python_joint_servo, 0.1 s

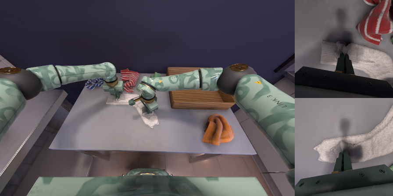R joints 90 10 -108 88 -122 85 -68, 452 -6 827, 0 -1 -100, 83 56 -1, 3. L joints 90 29 -106 73 113 -82 68, 564 199 826, -1 0 -100, 0 -100 0, 3. Torso joints 308. Base. Head 0 52. Camera 153 0 1337, 62 0 -79, 0 -100 0
right.servo_j([1.574, 0.167, -1.881, 1.533, -2.133, 1.476, -1.182])
right.gripper.move(0.003)
left.servo_j([1.577, 0.503, -1.856, 1.269, 1.966, -1.430, 1.193])
left.gripper.move(0.003)
torso.move(0.308)
base.move(0.000, 0.000, 0.000)
head.move(0.000, 0.908)

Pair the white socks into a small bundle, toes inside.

right.servo_j([1.569, 0.163, -1.883, 1.537, -2.138, 1.476, -1.171])
right.gripper.move(0.001)
left.servo_j([1.575, 0.512, -1.858, 1.283, 1.959, -1.425, 1.196])
left.gripper.move(0.002)
head.move(0.002, 0.907)
